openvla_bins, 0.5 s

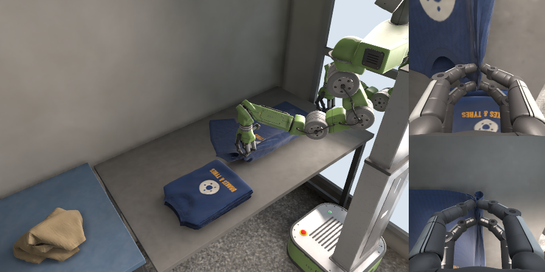R 698 -154 1800, 5 79 61, 58 47 -67, 0, tips 18 -10 144, 18 7 143, -18 9 144, -18 -8 143. L 204 83 1539, 6 79 61, 58 47 -67, 2, tips 19 11 144, 18 -8 143, -18 -8 143, -18 9 143. Base. Camera 1106, -6 -79 -60

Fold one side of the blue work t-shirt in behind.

150 168 123 128 128 128 0 128 128 128 128 128 128 128 128 128 128 128 128 150 168 123 128 128 128 0 128 128 128 128 128 128 128 128 128 128 128 128 128 128 128
